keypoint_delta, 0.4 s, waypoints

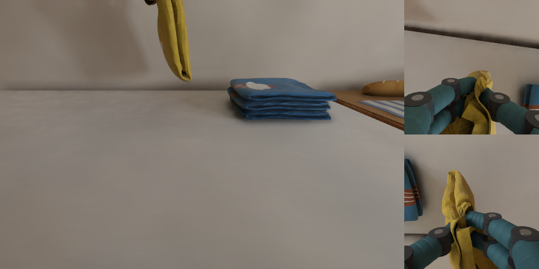R -73 -113 351, -2 97 23, -100 0 -9, 2, tips 0 -18 145, 12 2 146, -12 1 146. L -87 -114 488, -4 94 33, 100 1 9, 0, tips 0 13 144, 12 -2 146, -12 -5 145. Base. Head 0 29. Camera 947, 0 48 88, 100 0 0

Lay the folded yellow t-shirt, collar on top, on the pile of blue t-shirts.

R500500500496499499505499500t500516494i500489495m500488494 L500500500t500486493i500510495m500508495 B501444500
